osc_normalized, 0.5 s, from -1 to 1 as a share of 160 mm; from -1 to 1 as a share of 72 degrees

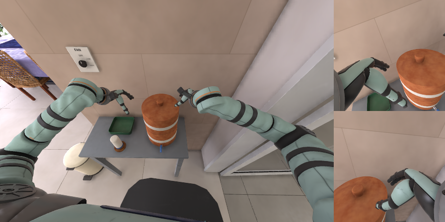R 477 0 395, 20 60 -78, 95 -31 0, 57, tips 13 5 105, 18 74 105, 4 75 105. L 432 231 382, 6 -43 -90, -99 -15 0, 81, tips 13 10 103, 18 -89 104, 3 -90 105. Base. Head 7 47. Camera 90 11 758, 65 8 -76, 12 -99 0

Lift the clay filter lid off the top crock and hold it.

[0.130, 0.427, -0.128, -0.048, 0.015, 0.001, -0.34, 0.000, -0.032, -0.010, 0.000, -0.003, -0.002, 0.000, -0.020, 0.000, 0.000, 0.002, 0.000, 0.000, 0.000, 0.000, -1.00, 0.000, 0.000, 0.000, 0.000, 0.000, 0.000, 0.000, 0.000, 0.000, 0.000, 0.000, 0.000, 0.000, 0.000]
